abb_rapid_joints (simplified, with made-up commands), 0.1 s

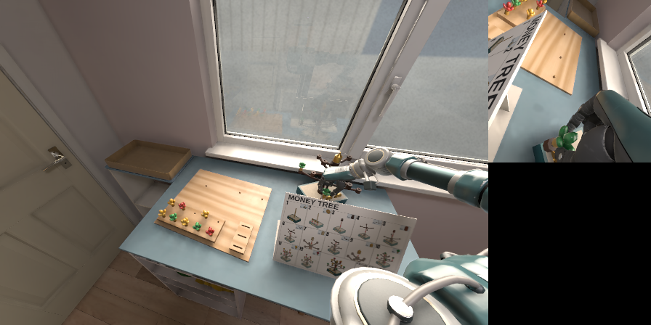R joints 68 109 -93 91 133 -46 -69, 332 -558 1093, 0 -2 -100, 88 48 -1, 12, tips 16 28 124, 15 64 125, 7 45 64, -10 43 57, -21 42 52. Torso joints 885. Base. Head -30 40. Camera 124 -50 1616, 66 -38 -64, -50 -87 0
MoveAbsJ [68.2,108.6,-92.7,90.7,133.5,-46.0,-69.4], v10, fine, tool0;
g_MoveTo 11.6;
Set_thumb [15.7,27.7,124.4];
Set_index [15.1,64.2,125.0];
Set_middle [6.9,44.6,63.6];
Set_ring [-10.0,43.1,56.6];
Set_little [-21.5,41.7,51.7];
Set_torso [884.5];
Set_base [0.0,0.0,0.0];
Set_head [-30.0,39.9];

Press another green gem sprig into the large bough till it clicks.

MoveAbsJ [68.3,108.2,-93.7,90.3,134.0,-45.3,-70.2], v40, fine, tool0;
g_MoveTo 0.0;
Set_thumb [16.2,35.0,122.0];
Set_index [16.2,57.3,123.2];
Set_middle [6.9,44.6,63.8];
Set_ring [-10.1,42.6,55.9];
Set_little [-21.1,41.7,51.9];
